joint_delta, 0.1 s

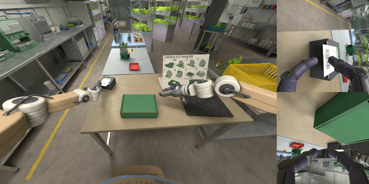R joints 72 48 -78 101 -36 -13 -7, 535 -157 178, 55 56 -62, -71 70 0, 19, tips 0 -18 146, 0 18 147. L joints 69 25 -102 54 -4 -40 -85, 697 321 86, 87 20 -46, 49 -12 87, 20, tips 0 19 146, 0 -18 147. Torso joints 525. Base. Head 0 44. Camera 103 0 598, 72 0 -70, 0 -100 0

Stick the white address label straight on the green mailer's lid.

R500500500500500500500500t500500500i500500500 L485417505335501582497501i500500500 B500500500 E499500
